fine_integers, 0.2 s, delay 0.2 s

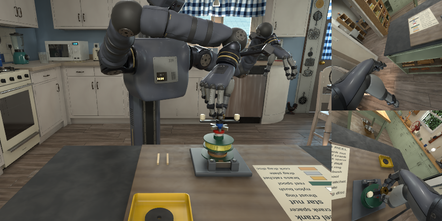R 552 -81 160, 1 0 -100, 37 -93 0, 18, tips 14 30 124, 24 62 125, 7 63 125, -10 42 56, -22 42 51. L 377 426 212, 0 0 -100, -100 0 0, 96, tips 15 12 123, 21 -106 124, 4 -106 125, -13 -107 122, -28 -104 102. Base. Camera 989 -514 344, -83 49 -28, 51 86 0
55174,-8050,16042,-30849,-5885,-115,1797,1412,2959,12384,2402,6231,12490,656,6280,12490,-1007,4200,5612,-2186,4197,5101,37680,42553,21154,-22211,22215,-5,9600,1504,1201,12308,2110,-10568,12423,400,-10621,12530,-1254,-10690,12154,-2814,-10437,10222,0,0,0

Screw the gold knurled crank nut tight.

55252,-7950,16121,-31294,2854,-72,465,1413,3004,12386,2375,6244,12503,654,6295,12503,-1063,4246,5563,-2152,4198,5091,37769,42520,21145,-22216,22223,0,9600,1504,1201,12308,2110,-10568,12423,400,-10621,12530,-1254,-10690,12154,-2814,-10437,10222,15,0,6
